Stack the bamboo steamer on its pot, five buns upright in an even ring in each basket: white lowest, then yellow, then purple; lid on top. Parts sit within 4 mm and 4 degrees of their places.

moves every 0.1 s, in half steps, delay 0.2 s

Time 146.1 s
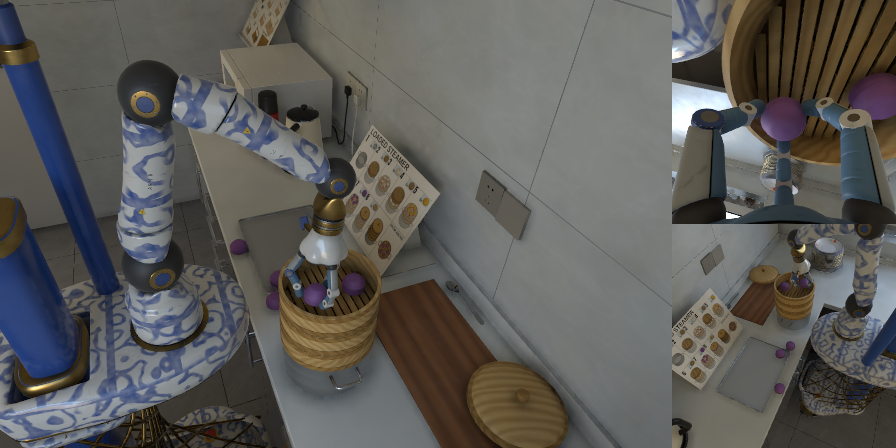C539 R494681412488597481599512495047t500468646i527516646m473515646e431579419

R499514499t500501500i499499500m501499500
Rt500499500i501500500m499500500
Rt500498500i501501500m499501500
Ri501501500m499501500
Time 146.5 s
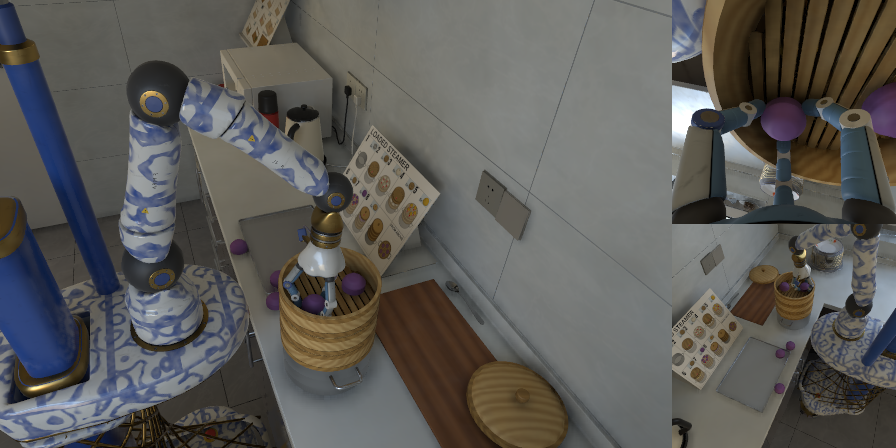C539 R493687411488597481599511495047t500468646i528516646m473515646e434580420

hold
hold
hold
R503470506
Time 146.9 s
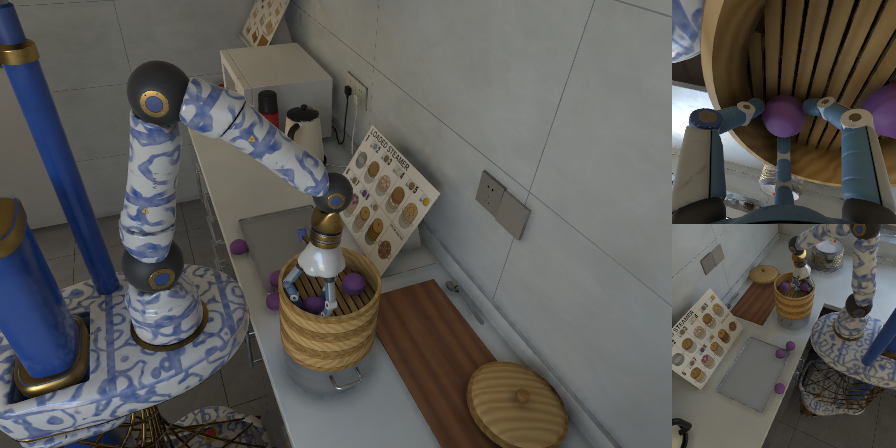C539 R493687411488597481599511495051t500466646i529516646m471516646e434580420

R507440513t500498500i502501500m498501500
R503420525501502499500t500497500i504502500m496502500
R496416541503504497500t500497500m496502500
R478438562503504497500
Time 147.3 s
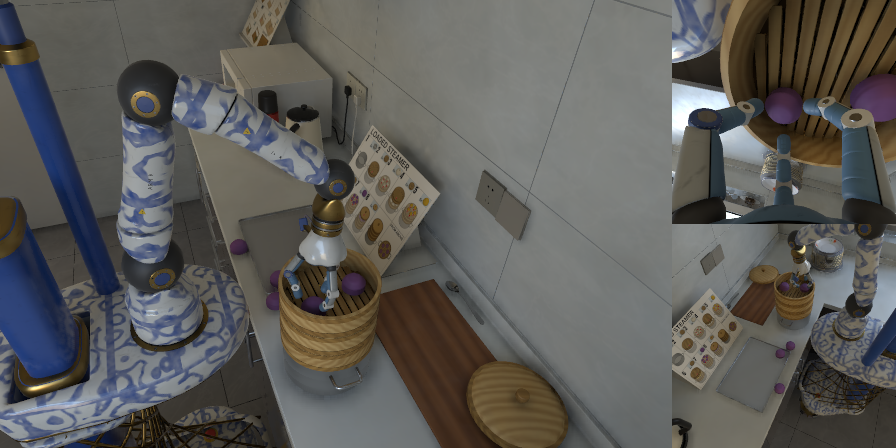C539 R494679413488598481599511495053t500465646i530517646m470517646e431579419

R459472581504506499500i501501500m499501500
R447498591504506499500
R444512591506506497500t500499500
R442516589506506497500
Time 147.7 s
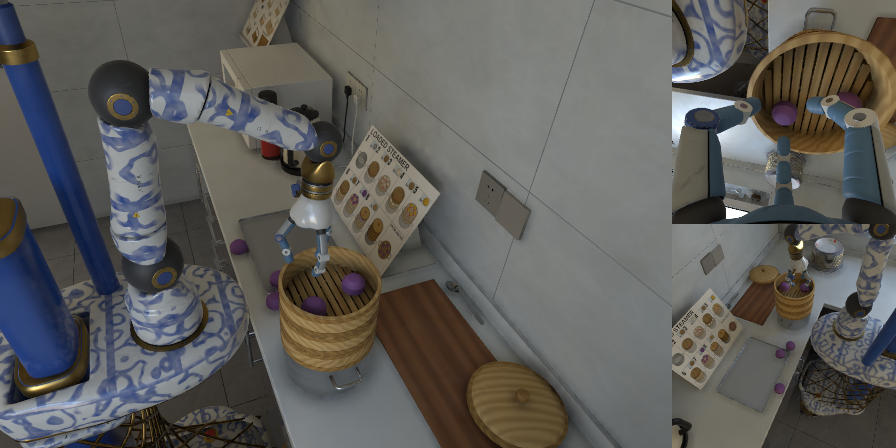C539 R488669427490598484599508492059t500462646i533519646m467519647e423578414

R440518592506506497500
R442520592506506497500
R442522589507506496500
R448538581508506497500
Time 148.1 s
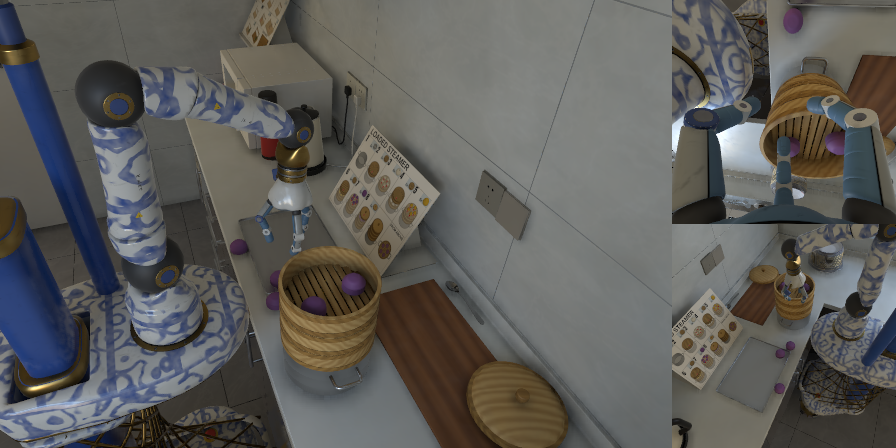C539 R477672444492599486599506489060t500462646i533519646m467519647e418577413

R455560568507506499500
R471584547507506499500
R486600523507506496500
R494606506507506496500
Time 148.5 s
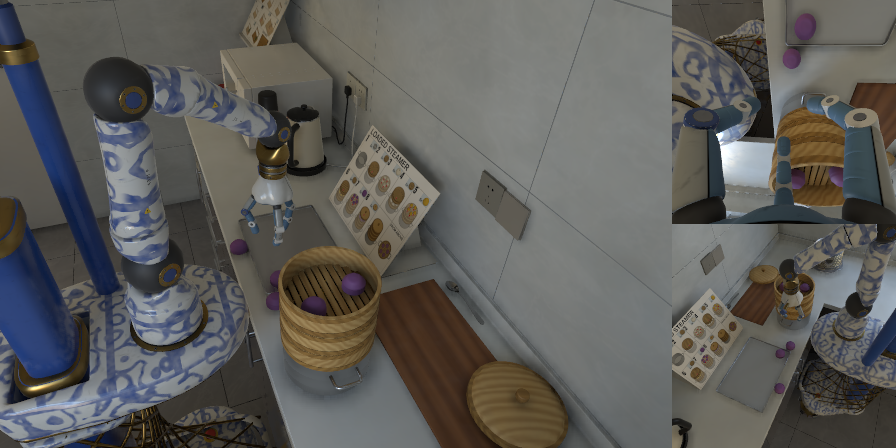C539 R466680461495599490599504484060t500462646i533519646m467519647e420578417

R497608500507504496500
R497608500507504496500e544520569
R499608499507506496500
R500606500507506496500
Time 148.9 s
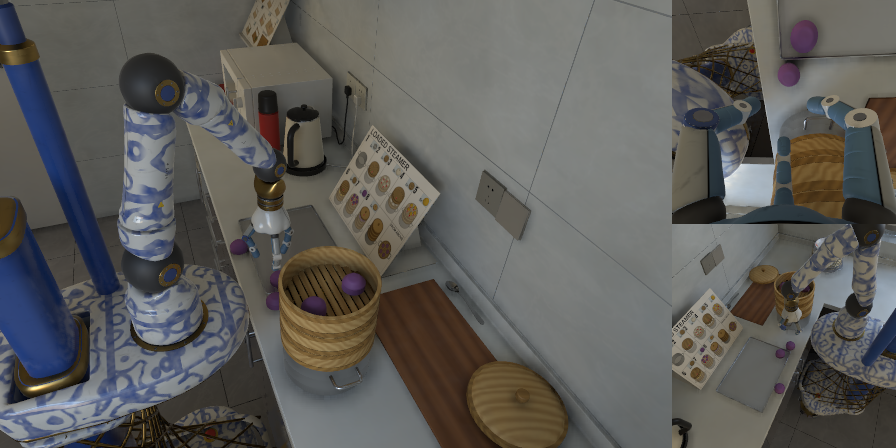C539 R464705464497600494598502480060t500461646i533519646m467519647e428580428

R500602497507506496500
R500586497506504497500
R499564499506504497500
R499534499
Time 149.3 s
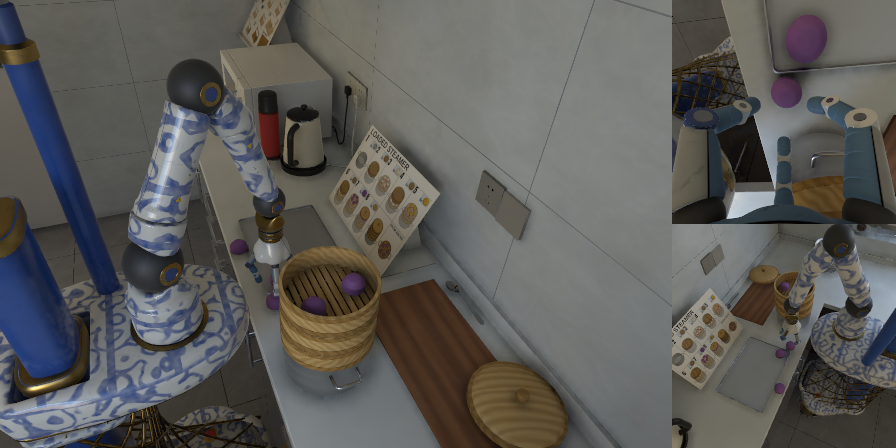C539 R464727464499600498597501476060t500461646i533519646m467519647e440587444

hold
hold
R500500500
R501504501
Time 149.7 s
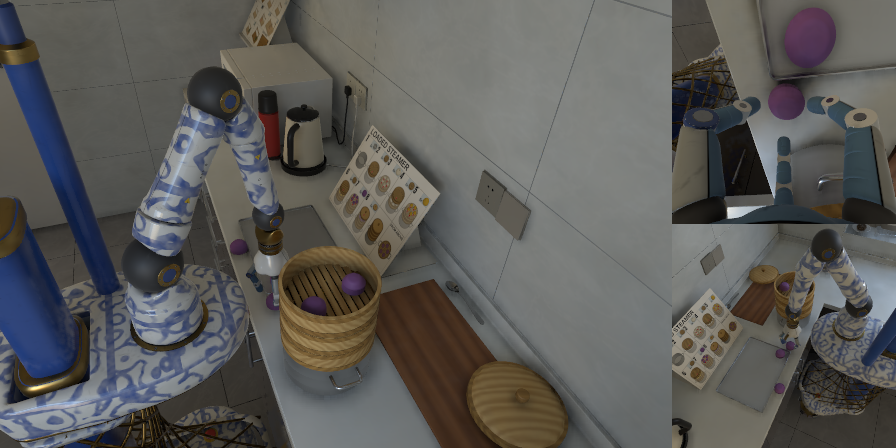C539 R464733464500600500597500475060t500461646i533519646m467519647e447592449

R501522501
R503540503t500502500i498499500m502499500
R503546503t500507500i493496500m507496500
R501538501t500511500i490494500m510494500
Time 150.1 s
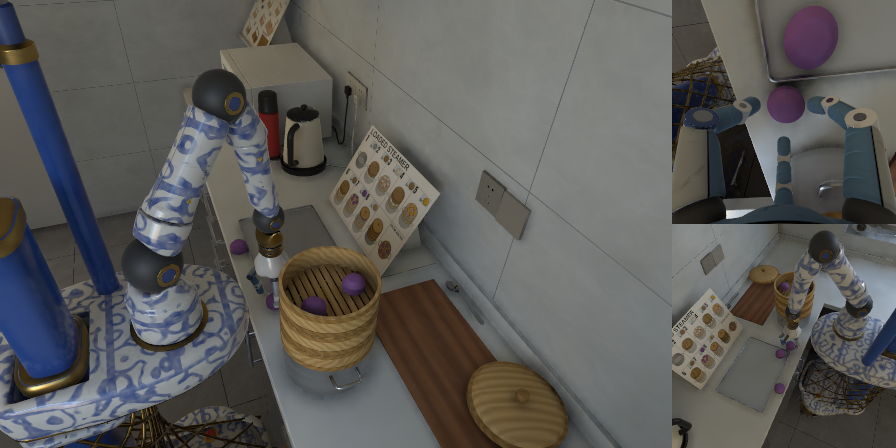C539 R464736464500600500597500475060t500462646i533519646m467519647e449593450

R501522499t500511500i491495500m509495500
Rt500501500i497499499m503499499
R500502500t500502498i494497497m506497497
Rt500503498
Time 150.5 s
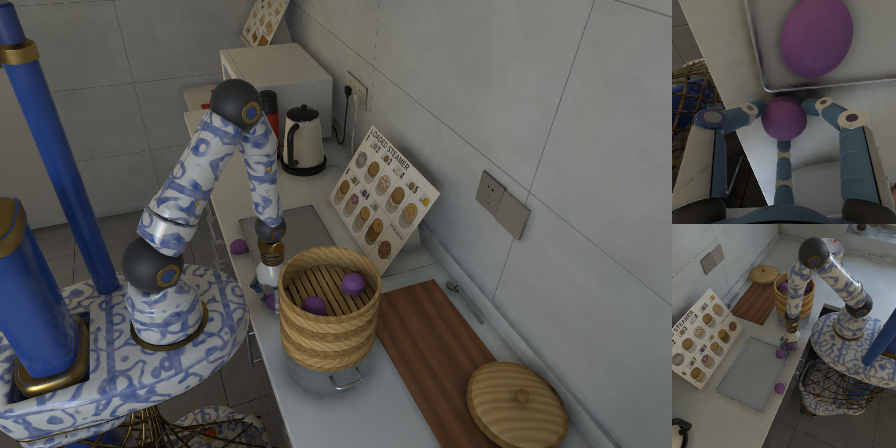C539 R465743465500600500597500475047t500469647i528516647m473516647e455600455

Rm505497498
hold
R500496500
R500474500
R500446500
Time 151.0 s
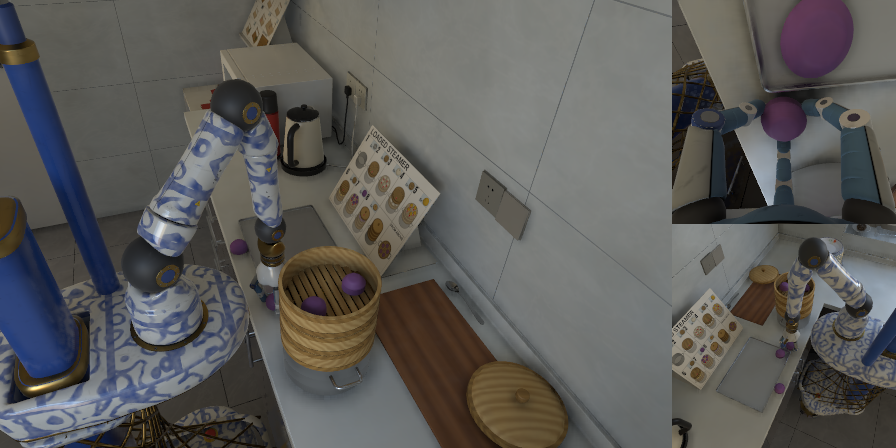C539 R465743465500600500597500475047t500468646i527515646m473515646e455600455

R499416499503502500500
R500398497503504500500
R501390499506506500500
R501388499507506501500
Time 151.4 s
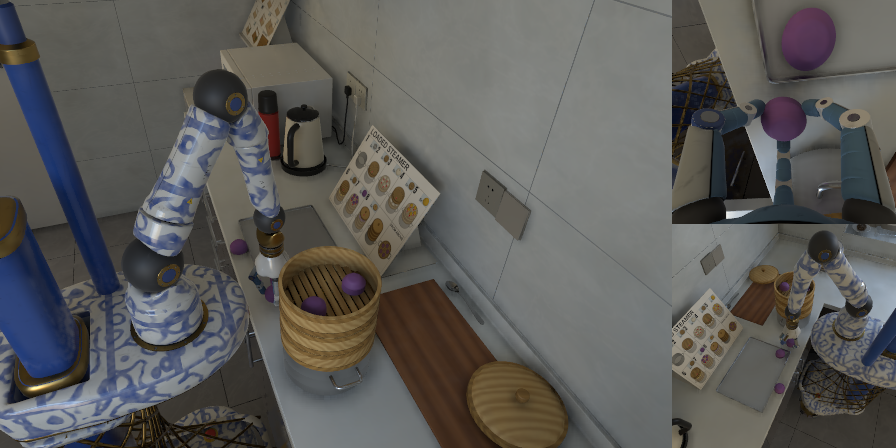C539 R465732465500600501597500474047t500468646i527515646m473515646e447592448

R504386496507506501500
R508386494506506503500
R513386490506508503500
R518388484506508503500
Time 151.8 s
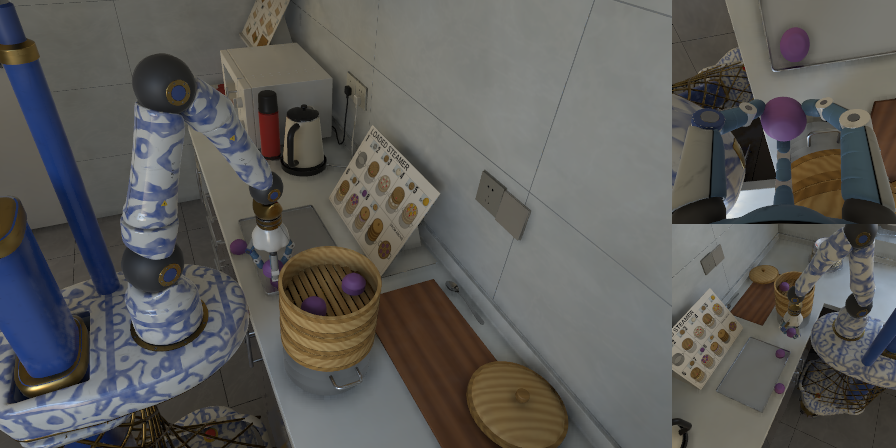C539 R465709464500600507596502470047t500468646i527515646m473515646e430580429

R525390477506506503500
R535398470506506503500
R551412457507506501500
R565430443507508501500
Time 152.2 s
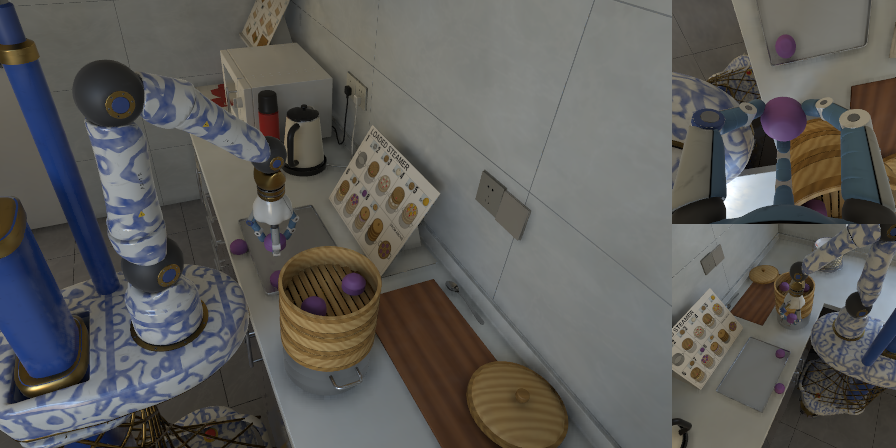C539 R468688462499599511594504466047t500468646i527515646m473515646e416577412

R577458433504508501500
R585484429504506501500
R586502427506506503500
R580514427504506501500
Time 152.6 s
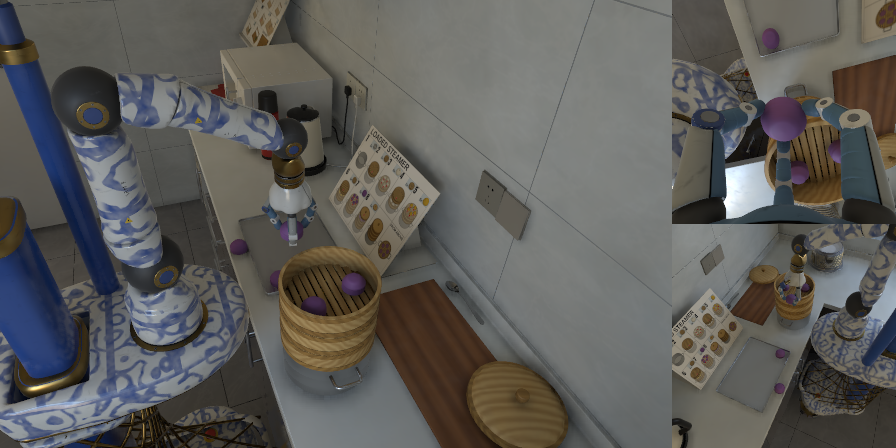C539 R481670450499598517592508462047t500468646i527515646m473515646e414577408

R563526442504506499500
R544532462504504499500
R521522482
hold
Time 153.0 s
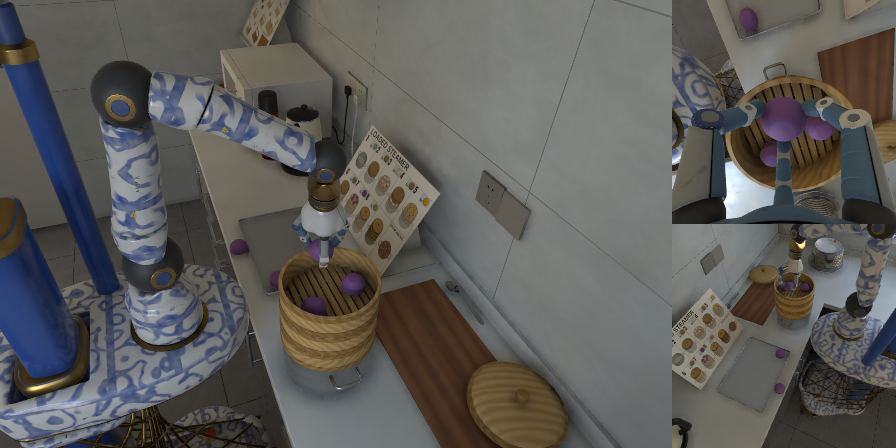C539 R497673437498598522590511458047t500468646i527515646m473515646e425578414

hold
R500500500
R500504500
R499518504
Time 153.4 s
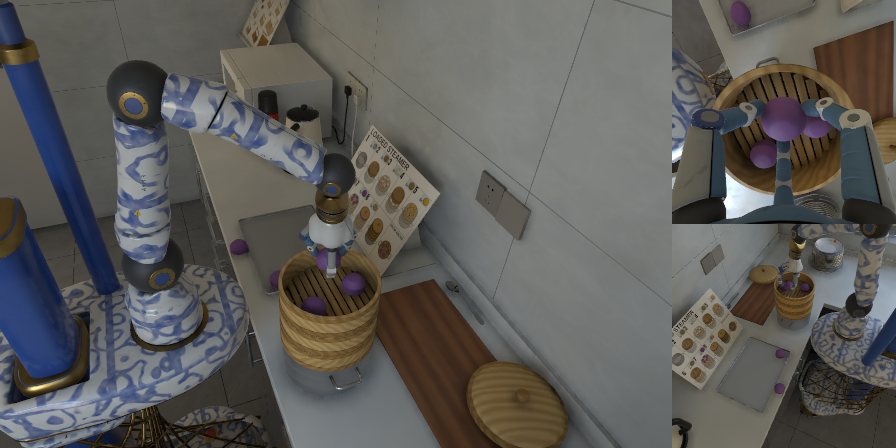C539 R500675434499597523590511458047t500468646i527515646m473515646e428578416

R496532510
R496540513
R497542511500502500500
R497536508
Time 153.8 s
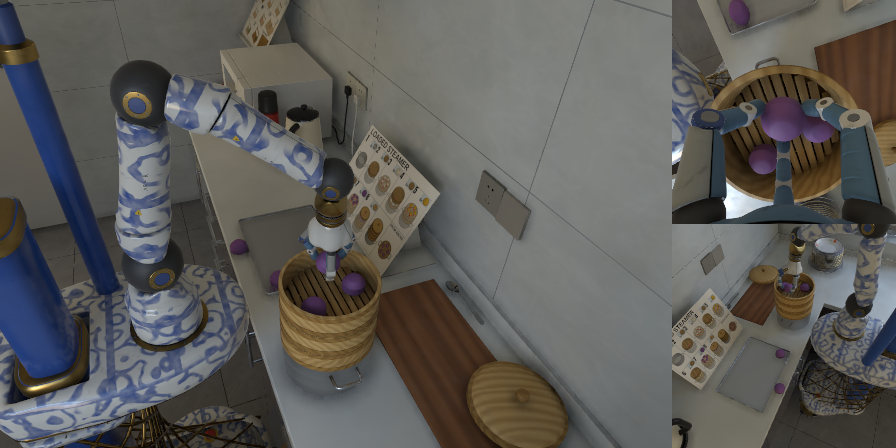C539 R500678435499597523590511458047t500468646i527515646m473515646e430578417

R499526507t500503499i497498499m504499499
Rt500501500i499499500m501500500
R500504500t500499500i501500500m499500500
Rt500498500i501501500m499500500
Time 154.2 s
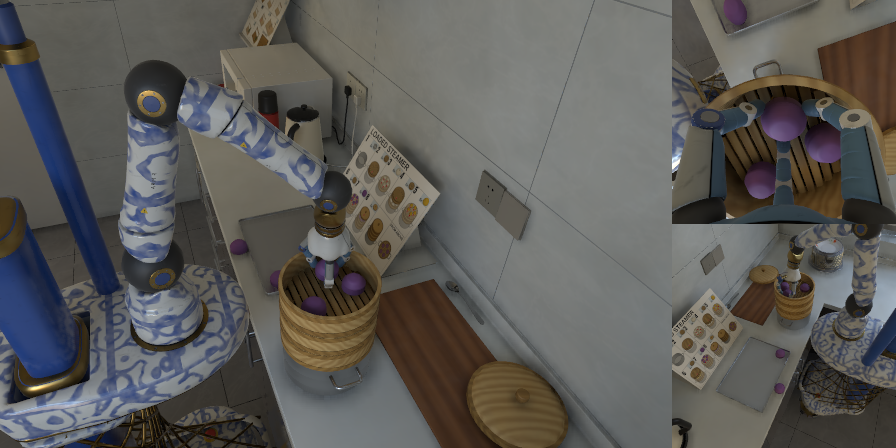C539 R499686437498597522590511457047t500468646i527515646m473515646e433579420

Ri501501500m499501500
hold
hold
Rm499500500
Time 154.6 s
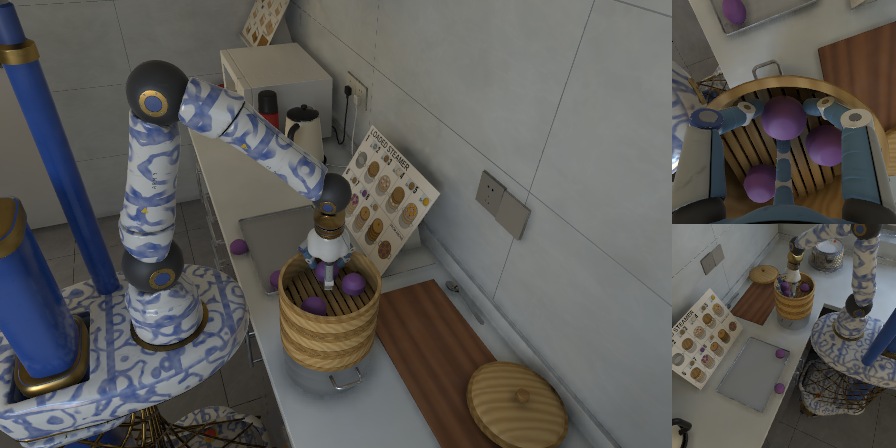C539 R499688437499597522590511457050t500466646i529516646m472516646e433579420

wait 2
R500470494
R500440489500498500500t500498500i502501500m498501500
R491420494499490499500t500497500i503502500m496503500
R482418510496480496500t500497500i503502500
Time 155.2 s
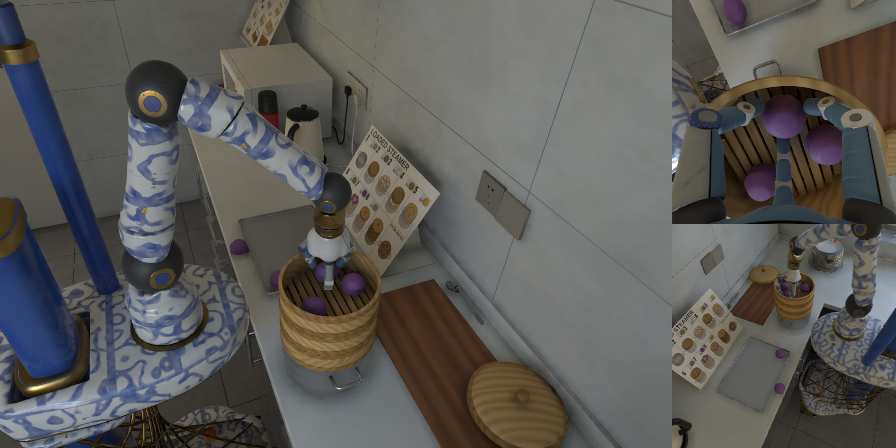C539 R499685437499597523590511457051t500466646i529517646m471516646e432579419

R466440540494472494500
R451468567494468494500t500499500
R447494582494466494500i501501500
R445508587494464494500
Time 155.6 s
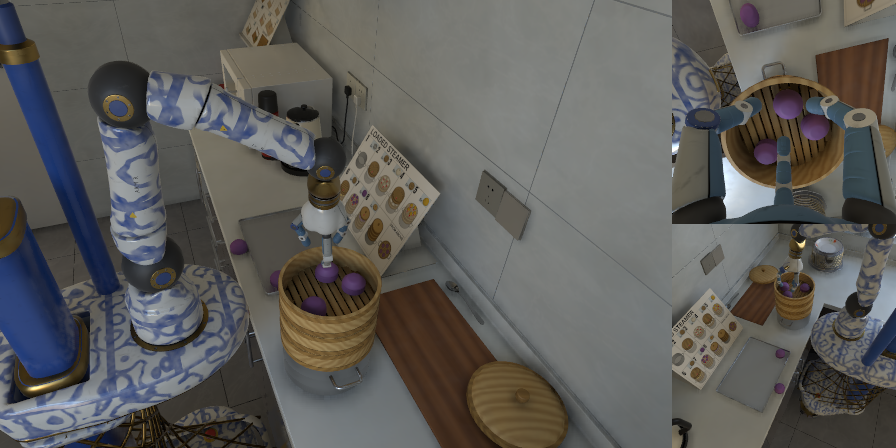C539 R497671438499598521594508466058t500463646i532518646m467518646e422577413

R445516587494464494500
R445518584496466496500
R448530581496466496500
R451542575496466496500
